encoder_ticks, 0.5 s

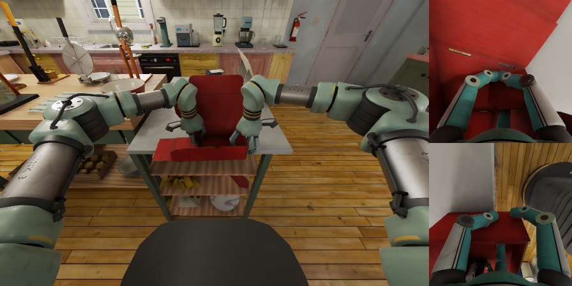R joints 101 27 -101 89 -111 102 58, 534 -129 872, 0 0 -100, -88 47 0, 34, tips 0 -13 145, 24 14 144, -29 18 145. L joints 95 21 -95 78 -116 96 81, 595 81 856, 11 -9 -99, 60 80 0, 1, tips 0 2 144, 2 -7 144, -14 7 144. Torso joints 243. Base. Head 0 42. Camera 104 -1 1286, 74 0 -67, 0 -100 0
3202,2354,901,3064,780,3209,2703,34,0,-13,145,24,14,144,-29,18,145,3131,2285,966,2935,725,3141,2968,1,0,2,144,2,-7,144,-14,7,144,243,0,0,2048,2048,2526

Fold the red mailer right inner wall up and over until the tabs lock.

3200,2351,899,3057,780,3208,2699,8,0,1,140,12,7,140,-14,7,141,3104,2286,961,2926,723,3128,2975,36,0,-22,127,-25,14,117,25,15,117,242,0,0,2048,2049,2526
